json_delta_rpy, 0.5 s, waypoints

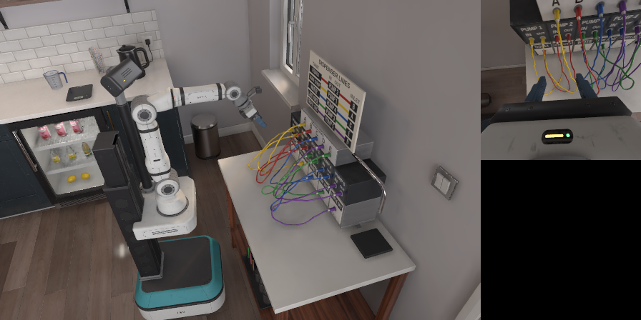R 538 80 1148, 56 10 -82, 15 -99 -1, 60. Base. Camera 334 -1244 1997, 6 78 -63, 99 -12 -6

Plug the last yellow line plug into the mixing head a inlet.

{"done": true}
